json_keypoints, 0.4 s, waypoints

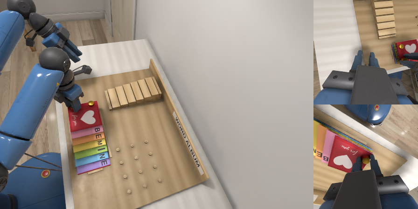R 365 159 73, 0 0 -100, -63 78 0, 28. L 414 342 144, 54 -20 -82, -34 -94 0, 24. Base. Camera 444 -284 692, 30 49 -82, 93 -34 14
{"right": {"points": [364.8, 159.1, 193.1, 379.8, 141.0, 73.0, 349.7, 177.9, 73.1]}, "left": {"points": [349.8, 365.4, 242.1, 406.5, 321.4, 143.5, 421.5, 362.6, 143.5]}, "base": [0.0, 0.0, 0.000]}

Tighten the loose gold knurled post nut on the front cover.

{"right": {"points": [364.8, 159.0, 193.1, 371.1, 151.6, 73.1, 358.5, 167.2, 73.2]}, "left": {"points": [349.7, 365.3, 242.1, 406.4, 321.4, 143.5, 421.5, 362.5, 143.5]}, "base": [0.2, -0.1, 0.000]}
